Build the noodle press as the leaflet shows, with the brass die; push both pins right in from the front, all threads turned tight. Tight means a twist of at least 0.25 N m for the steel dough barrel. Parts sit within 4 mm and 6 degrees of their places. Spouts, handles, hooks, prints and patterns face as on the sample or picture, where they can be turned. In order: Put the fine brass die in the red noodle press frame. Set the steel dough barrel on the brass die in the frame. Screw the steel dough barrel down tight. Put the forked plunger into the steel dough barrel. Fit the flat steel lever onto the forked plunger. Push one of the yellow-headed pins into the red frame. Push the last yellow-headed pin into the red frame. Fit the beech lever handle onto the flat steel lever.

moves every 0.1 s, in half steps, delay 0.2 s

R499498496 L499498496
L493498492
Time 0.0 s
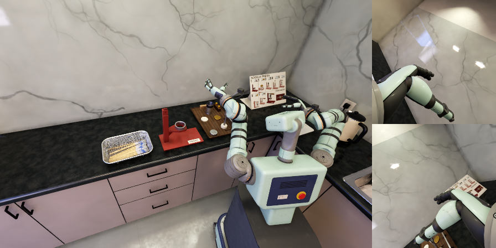C540 R645625458411510544543490590081t513490603i518589604m503590605e732646452 L547601457517488598598509484080t513510603i518411604m503411605e591658457

L483500487
L464506477500498500500
L447510464498498501500
L431516455497496499500
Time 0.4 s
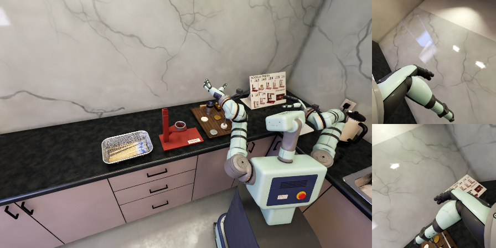C540 R645625458411510544543490590081t513490603i518589604m503590605e732646452 L543602455516488598598509485080t513510603i518411604m503411605e590655456

L420520448496494499500
L414526444496494499500e461446480
R499496498 L414532444496492499500e466442472
L416536445494490500500e461446469
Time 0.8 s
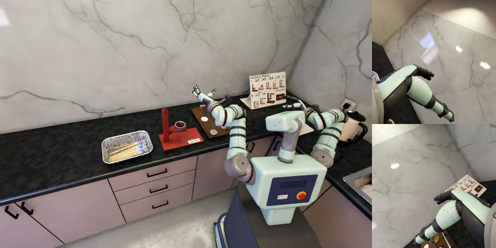C540 R645625458411510544543490590081t513490603i518589604m503590605e732646452 L524608443513491599599509488080t513510603i518411604m503411605e582643452

L419538446492490501500e451454471
L420544448491490499500e440466475
L420548450491488499500e434478477
L423552451491486499500e429490481
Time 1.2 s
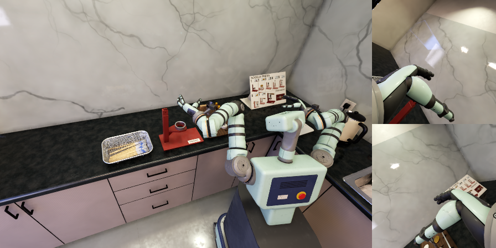C540 R645625458411510544543490590081t513490603i518589604m503590605e732646452 L506618432506496600599509494080t513510603i518411604m503411605e572631444

L426554452489486498500
L427554452489484498500
L430558453487482498500
L433560454486482497500
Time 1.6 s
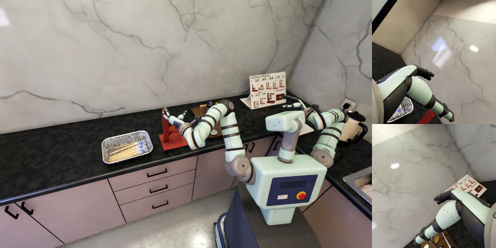C540 R645625458411510544543490590081t513490603i518589604m503590605e732646452 L491629424497503600600508502080t513510603i518411604m503411605e555629439

L435562455483480495500
L436564457483476495500
L436564459481474494500e431588514
L441566460478470491500e437606519
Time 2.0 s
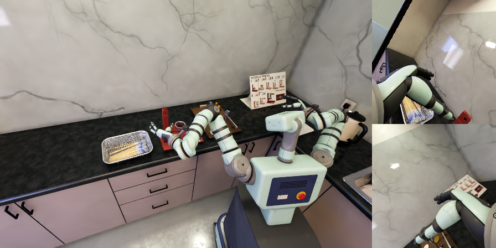C540 R644625458411510544543490590081t513490603i518589604m503590605e732646452 L473646413481517597598506519080t513510603i518411604m503411605e539639438

L443566461474466488500
L447562466474462486500
L453556470472458482500
L464546477474458482500
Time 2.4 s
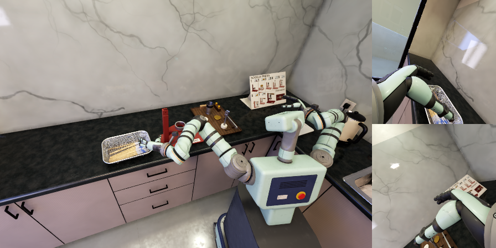C540 R644625458411510544543490590081t513490603i518589604m503590605e732646452 L462659406462535586592503539080t513510603i518411604m503410605e526662441

L473536484477462483500
L481522490482470485500
L489510493488480490500
L498504494494488494500
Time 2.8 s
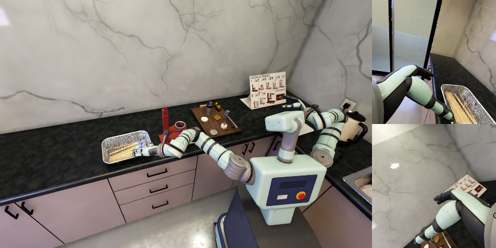C540 R644625458411510544543490590081t513490603i518589604m503590605e732646452 L454669401447555564577500564080t513510603i518411604m503410605e523683442

L501500497
hold
hold
hold
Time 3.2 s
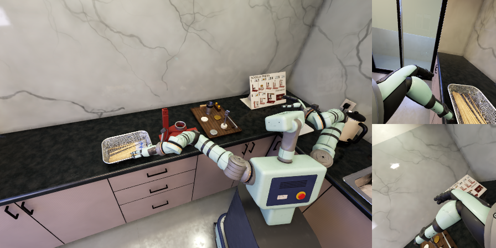C540 R644625458411510544543490590081t513490603i518589604m503590605e732646452 L453670401445557561575500567080t513510603i518411604m503410605e523686442

hold
hold
L504492499
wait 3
R501494496 L502492495
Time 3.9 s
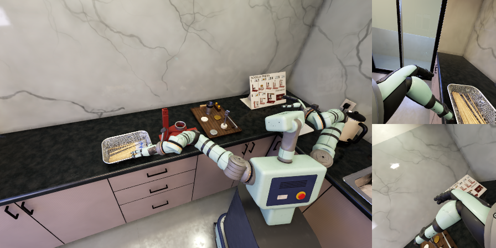C540 R644625458411510544543490590081t513490603i518589604m503590605e732646452 L454669401446557561575500566080t513510603i518411604m503410605e523685442

R502482493e500492500 L502482495502500499500e512472504
R503468490502500499500e499482498 L502470493e526446508
R505456490503500501500e500472494 L504456492503500501500e532432506
R504448492e506466487 L504448492e533430503
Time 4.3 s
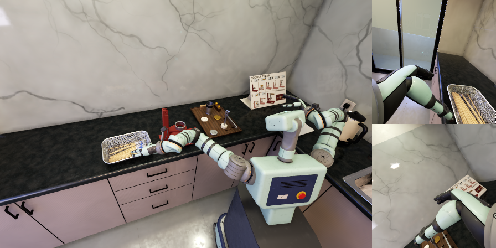C540 R644621457411511544543490590081t513490603i518589604m503590605e732643452 L453666401446557562575499566080t513510603i518411604m503410605e525678442

R502442495e515456476 L503442497e532426501
R502450499e518456472 L502448499e529436498
R502458499e518460474 L503456501e526448497
R502458499e517460475 L503458501e525450498
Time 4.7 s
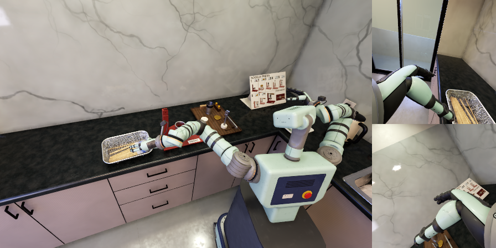C540 R644609456411510544543489590081t513490603i518589604m503590605e734633447 L454653400445556562575499566080t513510603i518411604m503410605e531662442

R502462499e513464478 L502460499e522452496
R502464499e512466481 L501462497e519456495
R502462499e512464481 L499460498e519456495
R502460499e510462481 L502460499e521452494
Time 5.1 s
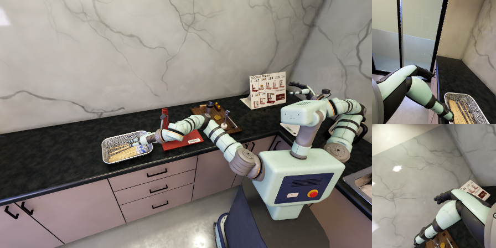C540 R644600456411510544543489590081t513490603i518589604m503590605e737624441 L454645400445557562575499566080t513510603i518411604m503410605e536651441

R502458499e510460480 L502458499e523448494
R502460499e508460482 L502460499e521452494
R502462499e508462482 L503458501e521452494
R503462501e507462483 L501460502e521450494
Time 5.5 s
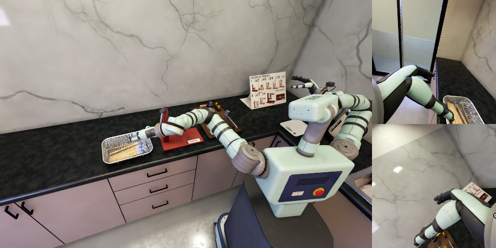C540 R644593456411510544543489590081t513490603i518589604m503590605e739615437 L454638400445556562575499566080t513510603i518411604m503410605e540639439

R503464503e507462485 L501462502e521448494
R501470502e507462485 L502468499498500501500e521452494
R501482502e505476490 L502480499e518464498
R503494501497500499500 Le511480500
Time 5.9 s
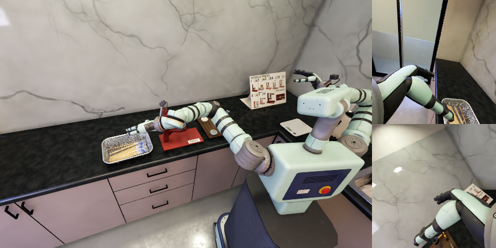C540 R644586457411510544543490590081t513490603i518589604m503590605e741606433 L454630401445557562575500566080t513510603i518411604m503410605e545628438

L501498502
hold
hold
hold
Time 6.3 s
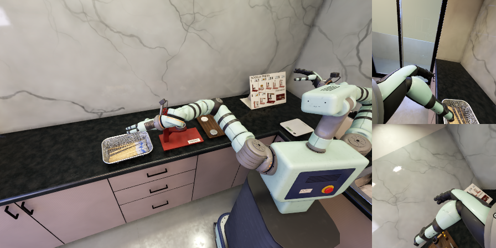C540 R644586458411511544543491590081t513490603i518589604m503590605e741606433 L454630401445557561575500566080t513510603i518411604m503410605e546625438

B501501502
B505505509
B511511521
B518518534
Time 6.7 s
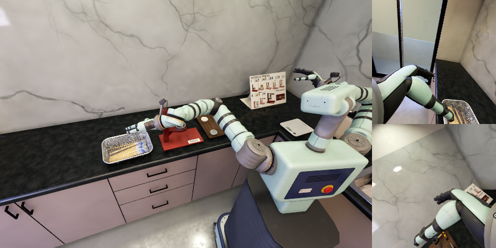C540 R643585458410510543542490590081t513490603i518589604m503590605e739605434 L453629399444557561574500567080t513510603i518411604m503410605e544625438

B524524546
L488506502499500498500 B529530556
B533535564
B536538570
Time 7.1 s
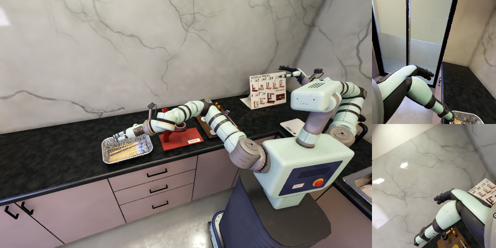C540 R619585467405511530530491595081t513490603i518589604m503590605e717606456 L438629384437557553564500577080t513510603i518411604m503410605e523625433

B538540574
L500496494 B538541575
B537540573
B535537569
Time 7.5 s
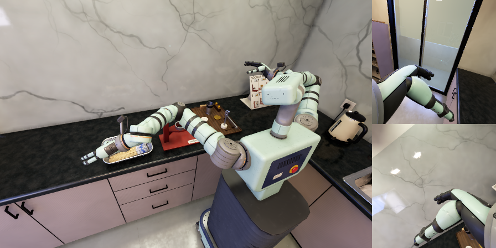C540 R576585474401511509508491599081t513490603i518589604m503590605e675605485 L418629353427557538546500589080t513510603i518411604m503410605e490625420

B531533562
B527529553
R511494496501500502500 B522523543
B516516531
